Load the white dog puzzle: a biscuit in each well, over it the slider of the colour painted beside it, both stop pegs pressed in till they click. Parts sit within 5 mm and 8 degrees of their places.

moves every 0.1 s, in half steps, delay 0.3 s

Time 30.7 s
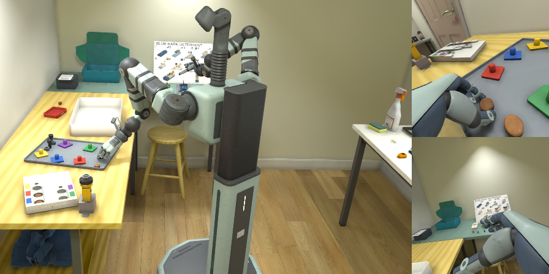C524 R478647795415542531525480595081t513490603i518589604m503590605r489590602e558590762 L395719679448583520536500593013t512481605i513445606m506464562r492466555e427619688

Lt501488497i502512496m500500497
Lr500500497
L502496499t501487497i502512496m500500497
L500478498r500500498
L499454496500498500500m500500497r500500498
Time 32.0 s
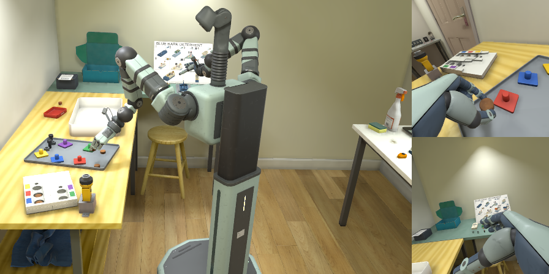C524 R479646795415542531525480595081t513490603i518589604m503590605r489590602e558590762 L388704665447584514525500597012t513480604i514447605m506463554r492466549e424605673

L450498401500472502500
L448498403500472502500
L448498403500474500500
L447498405500474500500
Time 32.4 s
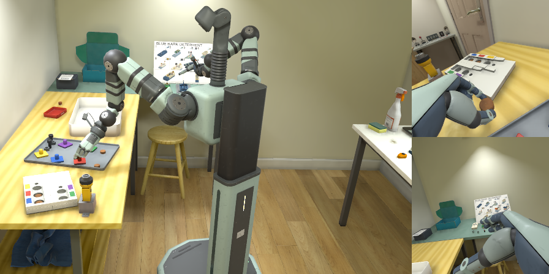C524 R478647795415542531525480595081t513490603i518589604m503590605r489590602e558590762 L375704641446584502503500600012t513480604i514447605m506463553r492465548e416605654

L451496406500476502500
L453498408498478501500
L457500417498482501500
L464504429500488500500
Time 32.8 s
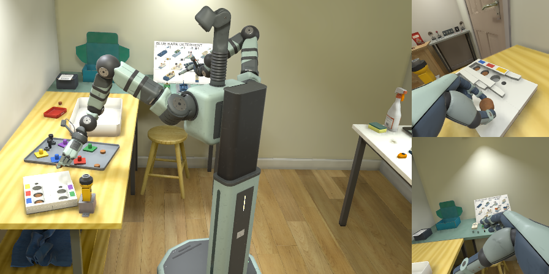C524 R478647795415542531525480595081t513490603i518589604m503590605r489590602e558590762 L364704623446584493486499599012t513480604i514447605m506462553r492465547e413608645

L474508446500494500500
L485514468t503487497r500499499
L496510484
hold
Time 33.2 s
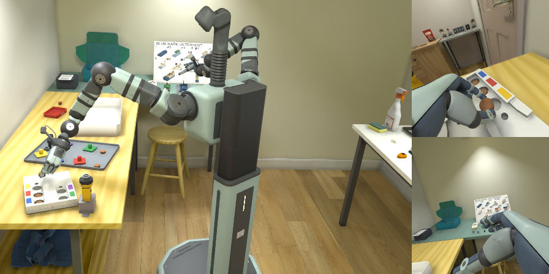C524 R478647795415542531525480595081t513490603i518589604m503590605r489590602e558590762 L354705604448584485472500596012t513480604i514447605m506462553r492465547e410614636

hold
hold
hold
hold
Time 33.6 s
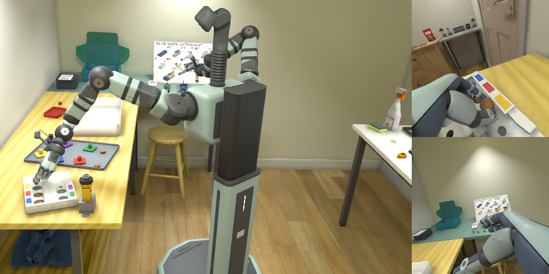C524 R478646795415542531525480595081t513490603i518589604m503590605r489590602e558590762 L352707601448584485472500596012t514480604i514447605m506462553r492464547e409616636

Lt500487497i501511497
L503496503
hold
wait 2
L502514499
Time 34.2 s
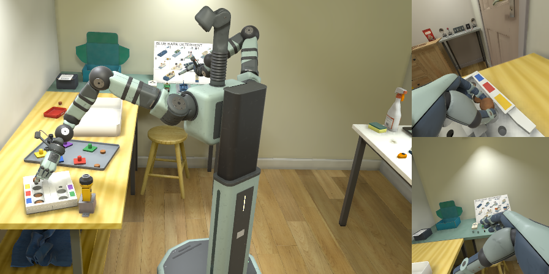C524 R478646795415542531525480595081t513490603i518589604m503590605r489590602e558590762 L352707601448584485472500596012t514479604i513447606m506462553r492464547e409616636

L501530496
L501534496
L502524499
L504510501
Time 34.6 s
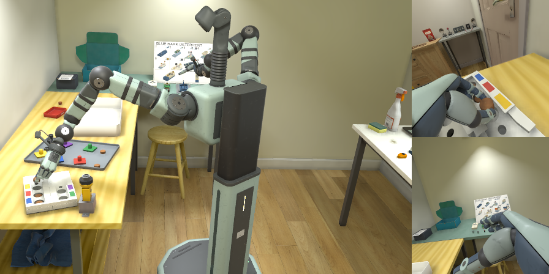C524 R478646795415542531525480595081t513490603i518589604m503590605r489590602e558590762 L352708601448584485472500596012t514479604i513447606m506462553r492464547e409616636

L504502501
hold
hold
Lt500491498i501510497
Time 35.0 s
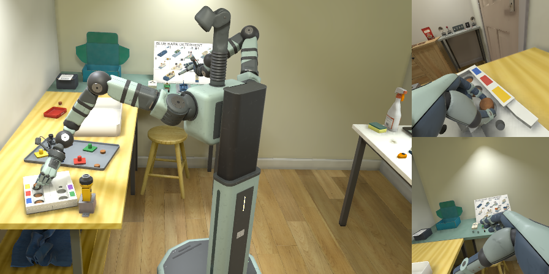C524 R478647795415542531525480595081t513490603i518589604m503590605r489590602e558590762 L352714601448584485472500596012t514479604i513447606m506462553r492464547e407621637

L502500499t500497499i500503499
Lt500501500i500499500
hold
Lt500501500i500499500
hold
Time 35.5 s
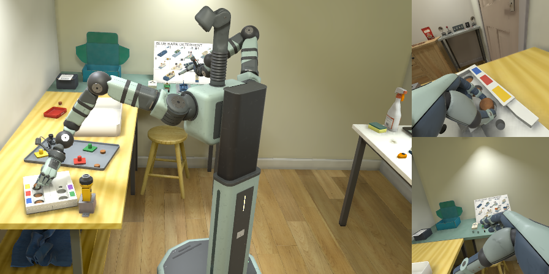C524 R478646795415542531525480595081t513490603i518589604m503590605r489590602e558590762 L352714601448584485472500596013t514480604i513446606m506462553r492464547e407621637

Lt500503500i500497500
L502492500t500506500i500492500m500501503r500501502
L503476503t500509500i500489499m500501506r500502505
L506456508i500491499m500501506r500502506
L518444527500506500500m500500505r500501505
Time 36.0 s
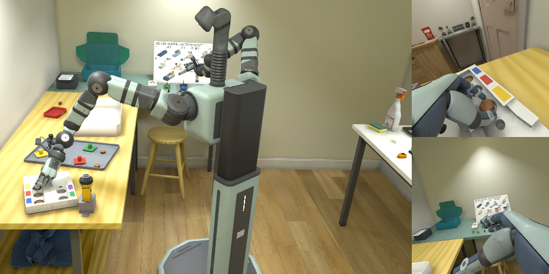C524 R478647795415542531525480595081t513490603i518589604m503590605r489590602e558590762 L352714601448584485472500596019t513484604i513441606m506463554r492464547e407621636

L531442551500512500500t499501500m500500504r500501504
L542462574500518500500t499499500
L548486588500524500500
L553500595500528500500
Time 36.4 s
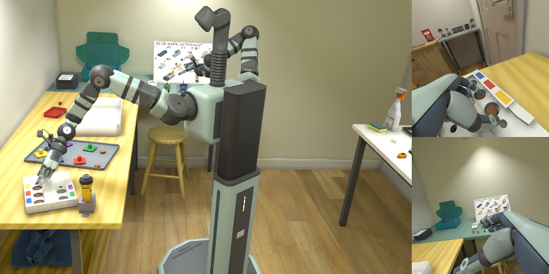C524 R478646795415542531525480595081t513490603i518589604m503590605r489590602e558590762 L354705605447584487475500597029t513490604i513433605m506464560r492466553e410615636

L553502595502530500500
L553502593502532500500
L554502591500534500500
L553504593500534500500
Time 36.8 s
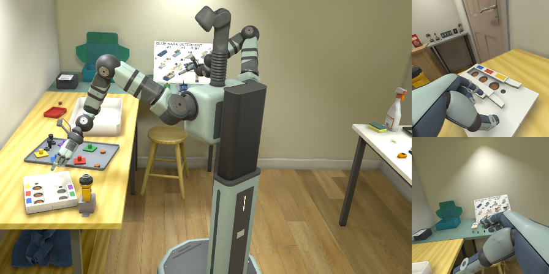C524 R478647795415542531525480595081t513490603i518589604m503590605r489590602e558590762 L364702623445584496493500600029t513489604i513432605m506464562r492467555e414606643

L551504593500534500500
L551502595500534500500e518500560
L551502593500534500500
L549502592502534499500
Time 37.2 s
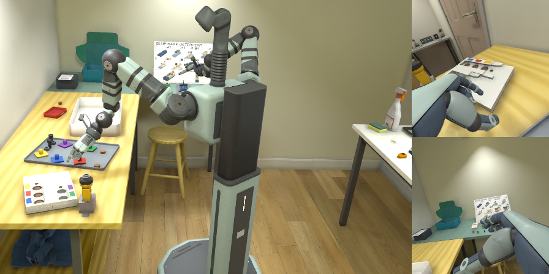C524 R478646795415542531525480595081t513490603i518589604m503590605r489590602e558590762 L375703644446584510517500598028t512489604i513432605m506464562r492467555e418603654

L549502592500532498500
L549504592500528500500
L550504591500526500500
L542506578500520500500
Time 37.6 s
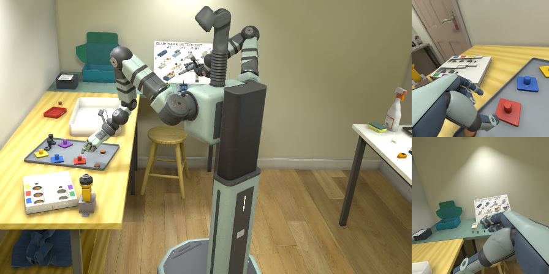C524 R478646795415542531525480595081t513490603i518589604m503590605r489590602e558590762 L387704667451584524544500590028t512489604i513432605m506464562r492467555e424603671

L536508564500516500500
L526514545
L516516529
L507512512
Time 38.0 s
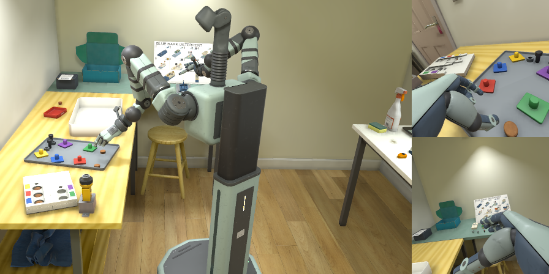C524 R478647795415542531525480595081t513490603i518589604m503590605r489590602e558590762 L395705683455584530556501583028t512489604i513432605m506464562r492467555e431605681

hold
L500500498
hold
hold
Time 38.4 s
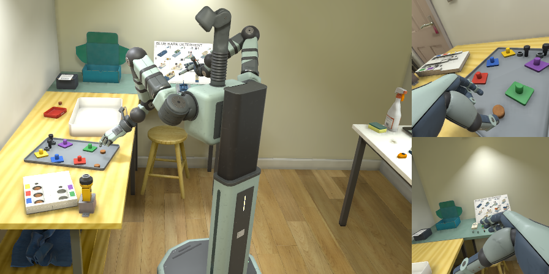C524 R478647795415542531525480595081t513490603i518589604m503590605r489590602e558590762 L398708688455584531558501581028t512489604i513432605m506464562r492467555e434608688

hold
L499500498
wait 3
L491514504502502500500t500496500i499504500
L483532510t500495500i499505500
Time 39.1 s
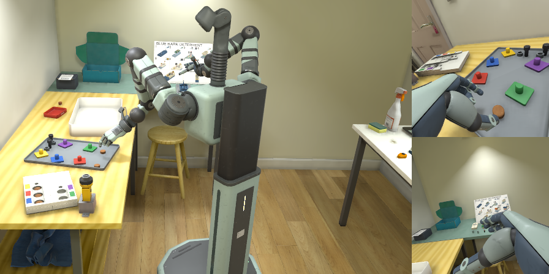C524 R478647795415542531525480595081t513490603i518589604m503590605r489590602e558590762 L398708688455584531558500581028t512489604i513432605m506464562r492467555e434608687

L483542510t500495500i500505500
L486542507t500496500i500504500
L493534504t500496500i500504500
L500522500t500496500i500504500
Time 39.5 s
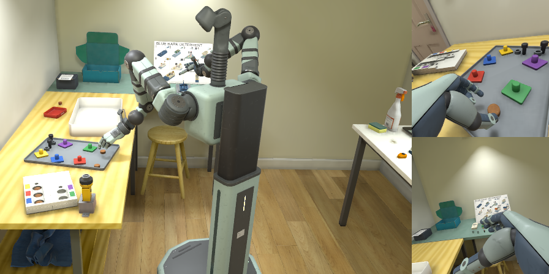C524 R478647795415542531525480595081t513490603i518589604m503590605r489590602e558590762 L395714690456584532559500581022t513485604i512437605m506464562r492467555e432613689

L500510498t500496500i500504500
L500502498t500496500i500504500
Lt500496500i500504500
Lt500496500i500504500
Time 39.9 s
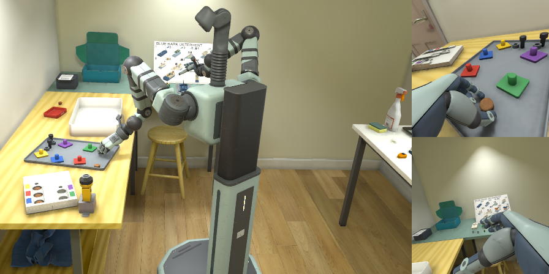C524 R478647795415542531525480595081t513490603i518589604m503590605r489590602e558590762 L394719691456584532559500581016t513481604i512441605m506464562r492467555e431618691

Lt500499500i501501500
Lt500495499i501505499m500500499
Lt500490497i501509497m500500497r500500498
L500496498t500492498i501507498
L500476498t500495499i500505499m500500497r500500497
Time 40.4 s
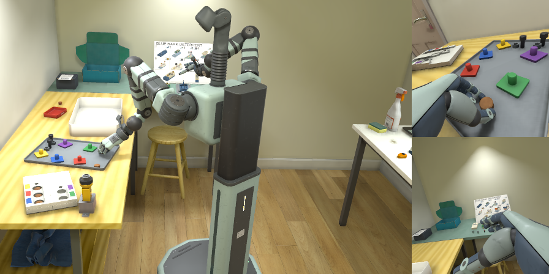C524 R478647795415542531525480595081t513490603i518589604m503590605r489590602e558590762 L394719691456584532559500581012t513478605i513443605m506464562r492467555e431618691

L501454494m500500497
L500436473500490500500r500500498e499442461
L498430450500480500500r500499498
L494450424500470500500
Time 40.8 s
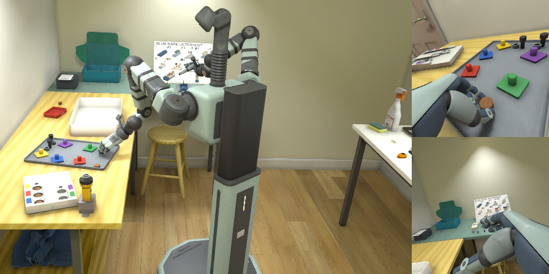C524 R478647795415542531525480595081t513490603i518589604m503590605r489590602e558590762 L394718691456584532559500581011t513477604i513444605m506464559r492467553e431617691

L490476405500464500500
L489494401500462500500
L490500407500462500500
L491500411498462500500
